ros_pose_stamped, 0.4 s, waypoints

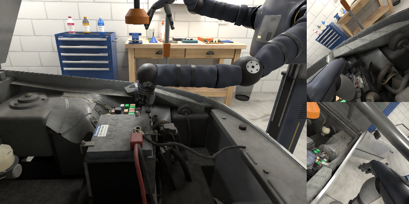R 600 -49 1134, 0 0 -100, 100 0 0, 96, tips 15 -12 123, 21 106 124, 4 106 125, -13 107 122, -28 104 102. L 659 173 819, 5 -8 -100, -5 100 -8, 16, tips 15 -25 124, 16 -68 125, 7 -45 63, -10 -43 56, -22 -42 51. Camera 674 879 1173, -5 -91 -41, -100 5 1
right_pose: {position: {x: 0.5997, y: -0.0492, z: 1.1343}, orientation: {x: -0.707, y: -0.707, z: 0.000, w: 0.000}}
right_gripper: {position: 0.0960}
right_thumb: {thumb_x: 0.0149, thumb_y: -0.0120, thumb_z: 0.1231}
right_index: {index_x: 0.0211, index_y: 0.1056, index_z: 0.1242}
right_middle: {middle_x: 0.0039, middle_y: 0.1063, middle_z: 0.1253}
right_ring: {ring_x: -0.0126, ring_y: 0.1067, ring_z: 0.1216}
right_little: {little_x: -0.0282, little_y: 0.1043, little_z: 0.1022}
left_pose: {position: {x: 0.6591, y: 0.1726, z: 0.8187}, orientation: {x: -0.025, y: 0.999, z: -0.039, w: 0.024}}
left_gripper: {position: 0.0164}
left_thumb: {thumb_x: 0.0152, thumb_y: -0.0252, thumb_z: 0.1239}
left_index: {index_x: 0.0156, index_y: -0.0678, index_z: 0.1248}
left_middle: {middle_x: 0.0066, middle_y: -0.0453, middle_z: 0.0629}
left_ring: {ring_x: -0.0098, ring_y: -0.0431, ring_z: 0.0556}
left_little: {little_x: -0.0218, little_y: -0.0417, little_z: 0.0505}

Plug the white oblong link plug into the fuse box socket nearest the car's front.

right_pose: {position: {x: 0.6007, y: -0.0494, z: 1.1350}, orientation: {x: -0.707, y: -0.707, z: 0.000, w: 0.000}}
left_pose: {position: {x: 0.6614, y: 0.1764, z: 0.8167}, orientation: {x: -0.023, y: 0.997, z: -0.040, w: 0.054}}
left_gripper: {position: 0.0007}
left_thumb: {thumb_x: 0.0161, thumb_y: -0.0397, thumb_z: 0.1199}
left_index: {index_x: 0.0171, index_y: -0.0549, index_z: 0.1213}
left_middle: {middle_x: 0.0067, middle_y: -0.0449, middle_z: 0.0632}
left_ring: {ring_x: -0.0100, ring_y: -0.0434, ring_z: 0.0555}
left_little: {little_x: -0.0211, little_y: -0.0408, little_z: 0.0511}
